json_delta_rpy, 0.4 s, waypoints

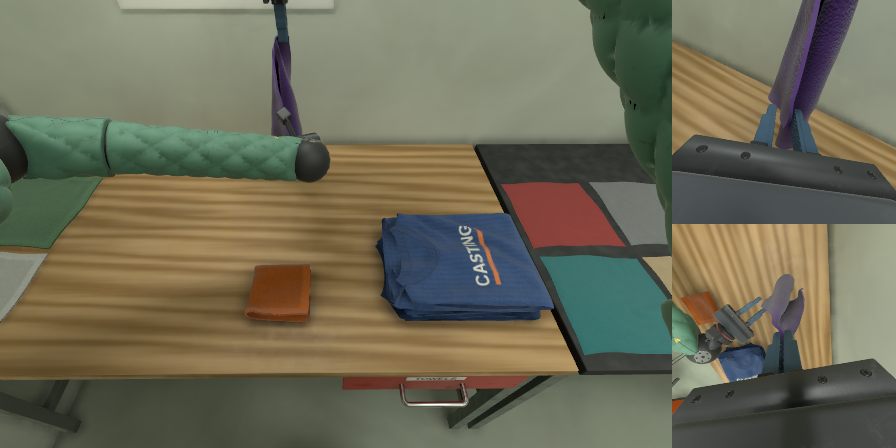R 928 116 1231, 0 -1 -100, 100 1 0, 3. L 859 124 1007, 87 33 -37, 35 -94 0, 22. Base. Head 0 48. Camera 146 3 1497, 66 0 -75, 0 -100 0

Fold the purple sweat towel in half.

{"right": {"position": {"x": -0.1, "y": 0.1, "z": 0.2}, "rotation": {"roll": 0.0, "pitch": 0.0, "yaw": -0.1}, "grip": 0.00}, "left": {"position": {"x": 0.0, "y": 0.0, "z": 0.1}, "rotation": {"roll": -0.1, "pitch": 0.1, "yaw": 0.0}, "grip": 0.06}}
